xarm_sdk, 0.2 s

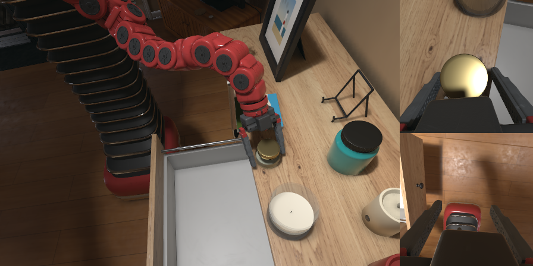R 682 8 1067, 0 0 -100, 0 -100 0, 80. L 531 629 823, 48 15 -87, 30 -95 1, 80. Camera 870 506 1435, -59 -8 -80, 8 98 -16
right.set_servo_cartesian([682.4, 7.9, 1066.9, 179.9, 0.1, 0.0])
right.set_gripper_position(850)
left.set_servo_cartesian([531.5, 628.9, 823.4, 179.6, -29.9, 17.9])
left.set_gripper_position(850)

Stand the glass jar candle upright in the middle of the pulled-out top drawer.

right.set_servo_cartesian([682.3, 7.8, 1066.8, 179.9, 0.1, 0.0])
left.set_servo_cartesian([533.1, 629.9, 820.6, 179.8, -30.2, 17.8])
